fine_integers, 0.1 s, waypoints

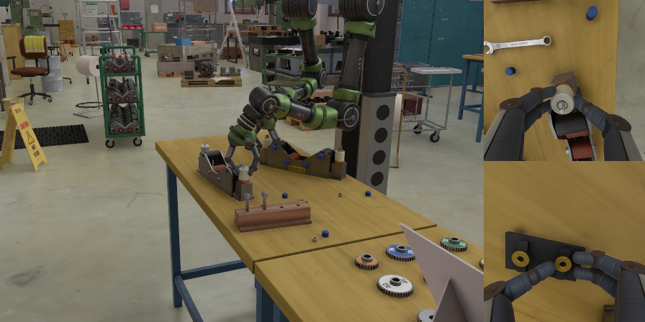R 248 -187 17, 1 -2 -100, -60 80 -2, 23, tips 0 -21 130, 12 20 130, -12 19 131. L 533 281 98, -3 0 -100, 97 -24 -3, 23, tips 0 20 145, 12 -20 147, -12 -21 146. Base. Camera 1073 1641 595, -35 -89 -30, -93 37 0
24780,-18702,1690,-9912,29761,-300,2275,0,-2052,12979,1151,1951,13047,-1152,1915,13055,53316,28061,9794,-24557,-19313,456,2332,0,1975,14513,1151,-1997,14653,-1152,-2138,14629,0,0,0

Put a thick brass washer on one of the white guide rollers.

24837,-18701,1643,-10044,29677,-299,1373,0,-1552,12979,1151,1451,13047,-1151,1415,13055,53355,28094,9829,-24598,-19352,336,872,0,1675,14413,1152,-1597,14553,-1152,-1788,14529,-14,40,1
